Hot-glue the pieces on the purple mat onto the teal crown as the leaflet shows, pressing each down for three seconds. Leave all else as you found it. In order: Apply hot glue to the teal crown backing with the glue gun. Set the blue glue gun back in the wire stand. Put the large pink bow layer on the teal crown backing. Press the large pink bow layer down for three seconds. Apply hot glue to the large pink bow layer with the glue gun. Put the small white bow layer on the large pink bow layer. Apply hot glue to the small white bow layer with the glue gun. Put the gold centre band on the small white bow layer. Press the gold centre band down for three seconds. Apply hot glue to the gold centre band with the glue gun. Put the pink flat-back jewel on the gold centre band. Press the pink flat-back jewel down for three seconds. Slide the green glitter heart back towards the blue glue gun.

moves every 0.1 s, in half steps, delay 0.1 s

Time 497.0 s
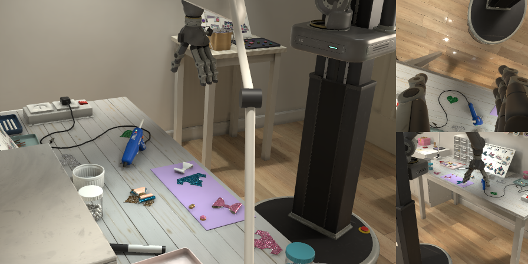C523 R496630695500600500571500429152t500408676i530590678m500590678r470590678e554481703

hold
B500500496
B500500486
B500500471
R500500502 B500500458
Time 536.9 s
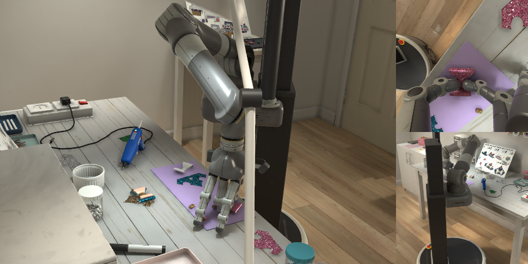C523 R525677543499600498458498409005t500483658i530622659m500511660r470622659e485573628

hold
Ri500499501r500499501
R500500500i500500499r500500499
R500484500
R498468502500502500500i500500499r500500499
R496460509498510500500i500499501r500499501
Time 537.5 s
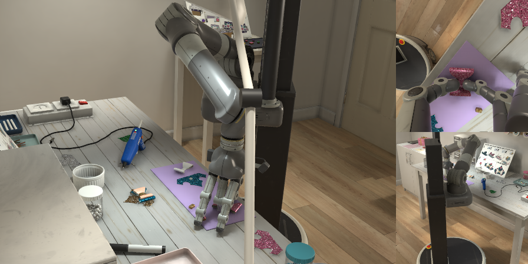C523 R525677543499600498458498409005t500483658i530619662m500511660r470619662e485573628

R491462514498522500500
R485474526498540502500
R477486534497554503500e489470531
R474494541497560503500e487472534
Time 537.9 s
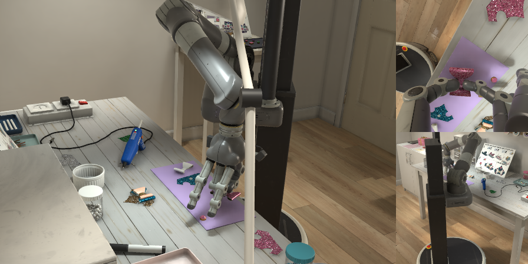C523 R523669547497600497442496419005t500483658i530618662m500511660r470618662e485566633

R472494541498564502500e492472530
R474494541499564504500e498470529
R474494541499564506500e502470526
R474494541499564506500
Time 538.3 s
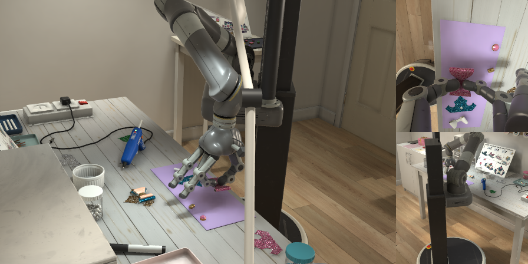C523 R517667556493600497411492455005t500483658i530618662m500511660r470618662e483559640

R474494539499564504500
R474494541501562504500
R472494541501562506500
R474494539501564506500e506482519
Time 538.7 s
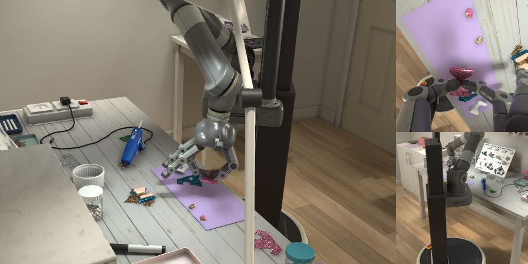C523 R511666565488599501401488504005t500483658i530618662m500511660r470618662e484553646

R474494539503564505500e502486518
R472496541503564505500e504486516
R474494539503562505500e504486516
R477496534505556503500
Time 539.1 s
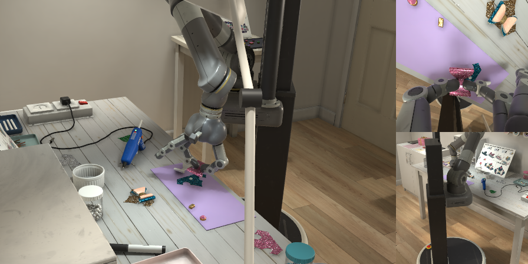C523 R505665574486599508416484551005t500483658i530618662m500511660r470618662e485549650

R478502530505548503500
R484514522502532502500
R492522512500516502500
R497516505
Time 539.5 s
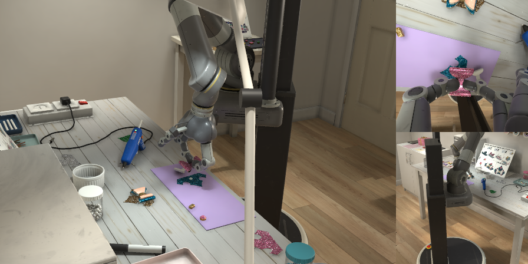C523 R501665580488598515438481576005t500483658i530618662m500511660r470618662e485547652

R500504500500502500500
hold
R500500500
hold
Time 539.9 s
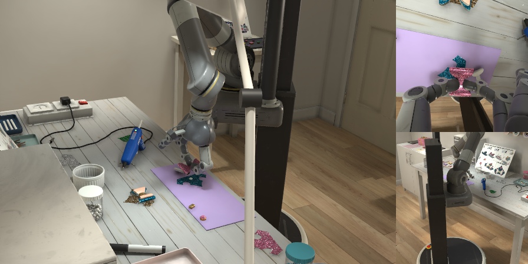C523 R500668581489598515442481580005t500483658i530618662m500511660r470618662e485548652

hold
hold
R502516500
R502530500500498500500
R502532500
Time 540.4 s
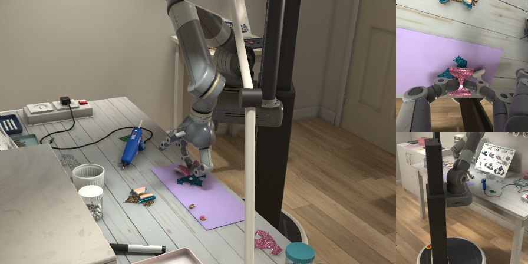C523 R500670581489598515442481579005t500483658i530618662m500511660r470618662e484549651

R500524500
R500520500e490514492
R500518500
R500512500
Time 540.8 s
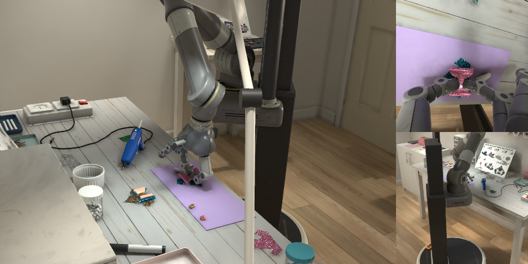C523 R500676581489598515442481579005t500483658i530618662m500511660r470618662e483552648

Rm500499499
Rm500499499
Rt500498501m500500499
Rt500497501m500501500
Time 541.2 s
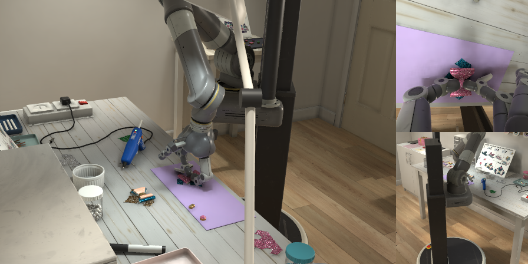C523 R500676581489598515442481579005t500484657i530618662m500512660r470618662e482553648

Rt500495501m500503500
Rt500494501m500504500
Rt500494501m500504500
Rt500493502
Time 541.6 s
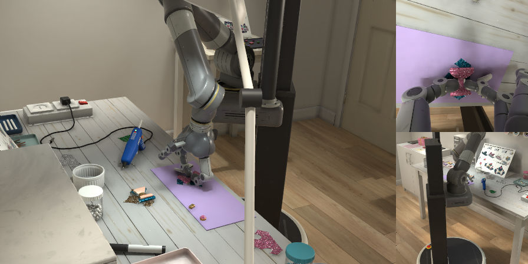C523 R500676581489598515442481579010t500482657i530618662m500515660r470618662e482553648

hold
Rt500494503
R500498502t500494503
R497486505
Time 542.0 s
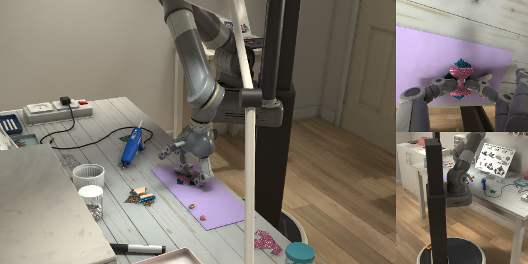C523 R500676581489598515442481579015t500479657i530618662m500517660r470618662e482553648

R494478510
R487486517t500502500i500502498m500501500r500502498
R482500522t500504499i500504497r500504497
R487512515t500505499i500505496r500505496
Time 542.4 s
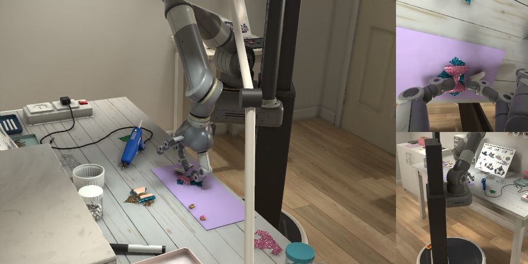C523 R498673584489598515442481579018t500475659i530619662m500517660r470619662e483550651

R495516505i500505496m500501500r500504496
R500512500r500502498
Rt500501500r500502498
R498504502
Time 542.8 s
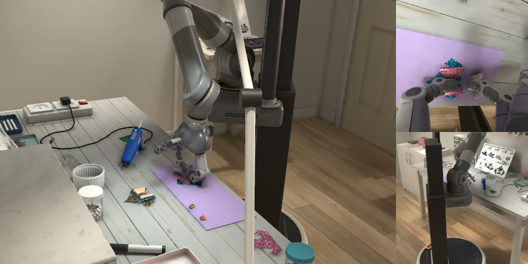C523 R497675585489598515441481579015t500480657i530624658m500518660r470623658e482550652

Rt500500501
hold
hold
Rt500499502
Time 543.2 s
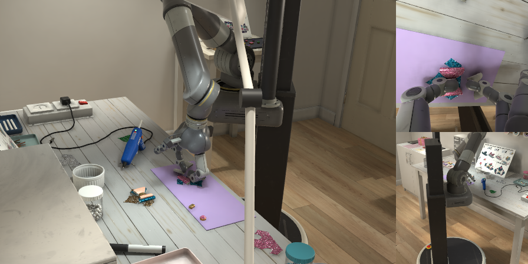C523 R497676585489598515441481579014t500481657i530624657m500518660r470624657e482550652

Rt500498502
hold
hold
hold
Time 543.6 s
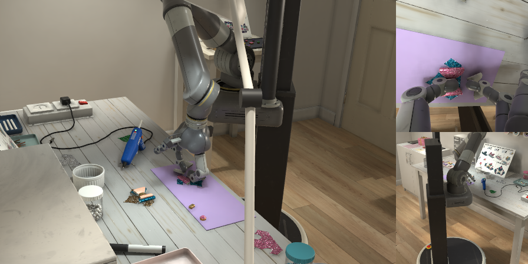C523 R497676585489598515441481579014t500481657i530624657m500518660r470624657e482550652

Rt500497503
hold
hold
hold
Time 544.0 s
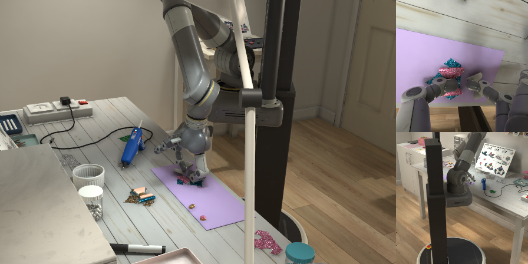C523 R497676585489598515442481579014t500480658i530624657m500518660r470624657e482550652

Rt500497502
hold
hold
hold
